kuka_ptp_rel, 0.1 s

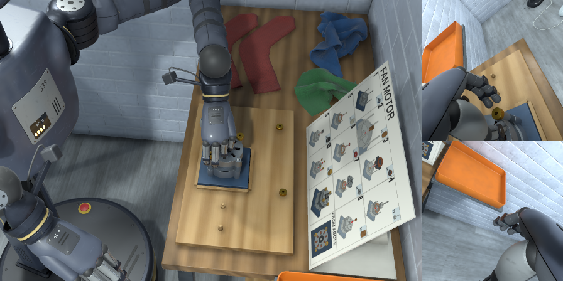R joints 99 76 -65 136 -96 93 -121, 404 -271 277, 0 0 -100, 100 0 0, 96, tips 15 -12 123, 21 106 124, 4 106 125, -13 107 122, -28 104 102. L joints 85 61 -88 122 89 -52 -5, 445 141 115, 0 0 -100, -42 91 0, 27, tips 15 -26 124, 24 -67 125, 6 -67 125, -10 -40 66, -21 -39 60. Torso joints 630. Camera 721 -523 1049, -24 58 -78, 92 38 0

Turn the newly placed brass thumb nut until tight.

R: PTP_REL {A1 -0.04, A2 -0.03, A3 -0.03, A4 -0.06, A5 -0.05, A6 -0.03, A7 -0.04}
L: PTP_REL {A1 -0.03, A2 -0.79, A3 0.00, A4 -0.42, A5 -0.32, A6 -0.01, A7 0.47}
L: GRIP(26.8)
